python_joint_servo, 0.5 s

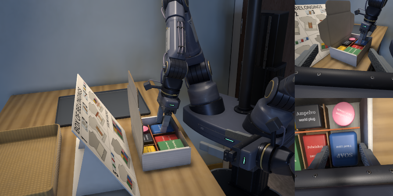R joints -35 25 -7 117 -40 47 -93, 404 -100 56, 22 -14 -97, -52 -85 0, 66. L joints 34 40 13 79 51 93 49, 509 221 173, 3 -100 -7, -99 -2 -13, 110. Torso joints 388. Base. Camera 1075 589 586, -61 -69 -40, -74 67 -4
right.servo_j([-0.604, 0.438, -0.119, 2.044, -0.692, 0.821, -1.616])
right.gripper.move(0.066)
left.servo_j([0.593, 0.705, 0.221, 1.372, 0.893, 1.630, 0.859])
left.gripper.move(0.110)
torso.move(0.388)
base.move(0.000, 0.000, 0.000)

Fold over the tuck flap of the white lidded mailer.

right.servo_j([-0.702, 0.337, -0.115, 1.992, -0.786, 0.979, -1.563])
